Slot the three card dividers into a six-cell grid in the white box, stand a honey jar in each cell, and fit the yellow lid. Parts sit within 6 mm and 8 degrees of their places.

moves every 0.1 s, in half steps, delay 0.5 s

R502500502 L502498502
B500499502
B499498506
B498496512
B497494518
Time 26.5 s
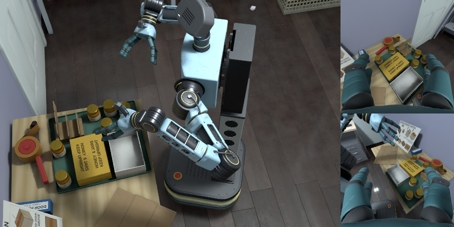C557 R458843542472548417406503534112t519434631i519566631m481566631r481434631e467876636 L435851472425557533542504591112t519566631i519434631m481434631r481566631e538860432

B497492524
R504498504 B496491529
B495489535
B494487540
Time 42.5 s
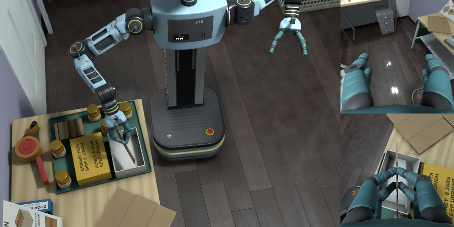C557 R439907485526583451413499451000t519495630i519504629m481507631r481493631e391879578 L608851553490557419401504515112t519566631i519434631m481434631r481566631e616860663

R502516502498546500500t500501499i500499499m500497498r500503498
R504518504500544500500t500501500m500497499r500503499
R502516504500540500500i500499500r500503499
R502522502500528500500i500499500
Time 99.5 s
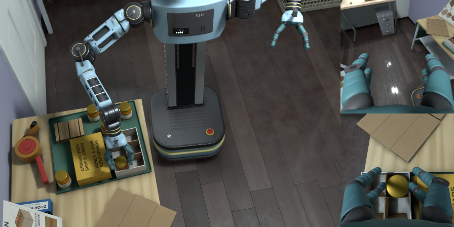C557 R437919464515582445403500474063t519460631i519539631m481533631r481467630e397862563 L608841553490557419401504515112t519566631i519434631m481434631r481566631e616851663

R497458508r500499500
R488442529500496500500
R478440554502492500500
R468458585502486500500
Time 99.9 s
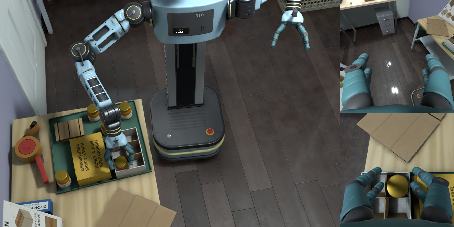C557 R437919464515582445403500474063t519460631i519539631m481539631r481461631e397862563 L608841553490557419401504515112t519566631i519434631m481434631r481566631e616851663

R460482605504484500500
R457498618504482502500
R455504620504482502500
R455506622506480502500
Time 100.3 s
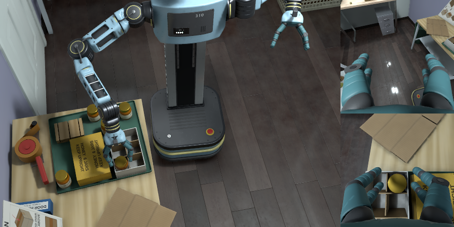C557 R436912467515582445404500473063t519460631i519539631m481539631r481461631e395860565 L608841553490557419401504515112t519566631i519434631m481434631r481566631e616851663

R455508622506480500500
R455508620506482500500e488430601
R458508611504484500500
R467506593504486500500
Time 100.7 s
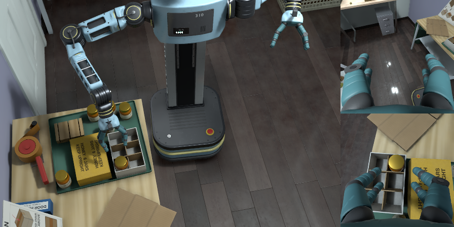C557 R430909483519583447406500465063t519460631i519539631m481540631r481460631e387853578 L608841553490557418401504515112t519566631i519434631m481434631r481566631e616851663

R477504566
R487502539502494500500
hold
hold
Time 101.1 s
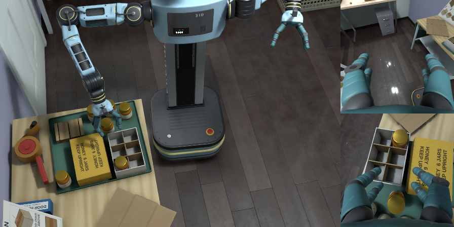C557 R423910502524584451410500455063t519460631i519539631m481540631r481460631e382841594 L608841553490557418401504515112t519566631i519434631m481434631r481566631e616850663

R498500502
hold
hold
R498512502500500502500
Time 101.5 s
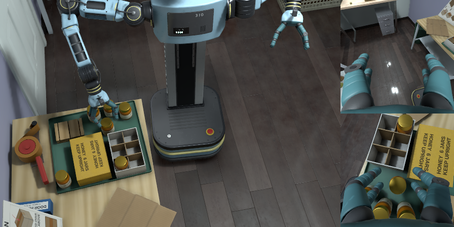C557 R419910513526584453413500451063t519460631i519539631m481540631r481460631e383834605 L608841554490557418401504515112t519566631i519434631m481434631r481566631e616851663

R498524502
R498536502
R498540502
R500538500
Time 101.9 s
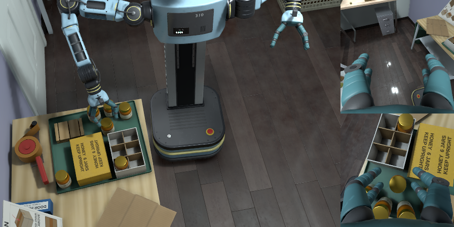C557 R419910513527585454413501451063t519460631i519539631m481540631r481460631e383833606 L608841554490557418401504515112t519566631i519434631m481434631r481566631e616851663

R500534502
hold
R500510502
hold
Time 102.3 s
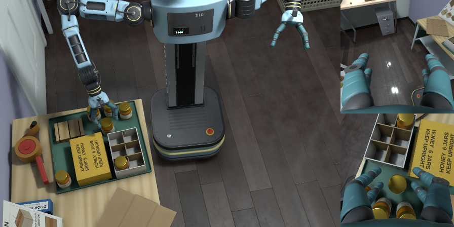C557 R418915514526585454413500451063t519460631i519539631m481540631r481460631e383834604 L608841554490557418401504515112t519566631i519434631m481434631r481566631e616851663

hold
hold
R500500500t500512501i500488500m500488500r500512500
R500502500
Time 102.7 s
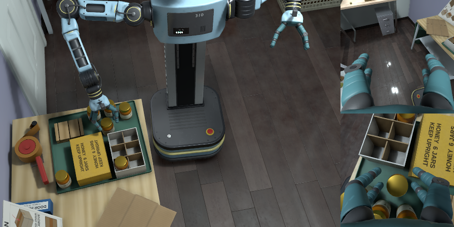C557 R418920514526585454413500451063t519460631i519539631m481540631r481460631e382836602 L608841554490557418401504515112t519566631i519434631m481434631r481566631e616851663

Rt500512500i500488500m500488500r500512500
R500502500t500502499i500496499m500496499r500504499
Rt500503498i500494498m500492498r500508498
R500500500t500506498i500489497m500486497r500514497
Rt500508498i500487497m500483496r500517496
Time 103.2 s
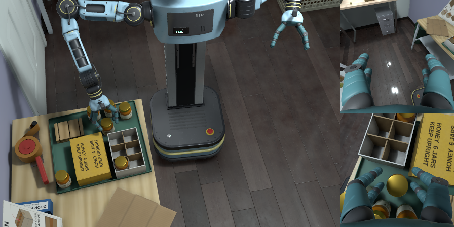C557 R418920514526585454413500451053t519466631i519535631m481535631r481465631e382836602 L608841554490557418401504515112t519566631i519434631m481434631r481566631e616851663

R500494502r500517496
R500478502
R500458502
R500426500
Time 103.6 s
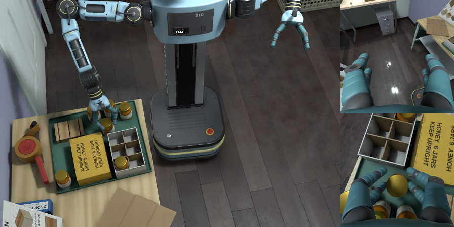C557 R418920514526585454413500451034t519474630i519524630m481530631r481469631e382836602 L608841554490557418401504515112t519566631i519434631m481434631r481566631e616851663

R502400500
R505384492
R511386481e501502514
R526416450500498500500e494528470
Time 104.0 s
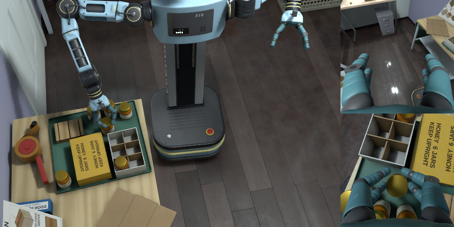C557 R418919514526585454413500451019t519480629i519515628m481530631r481470631e382835602 L608841553490557418401504515112t519566631i519434631m481434631r481566631e616851663

R538452419
R550484396
R554500386
R556506387
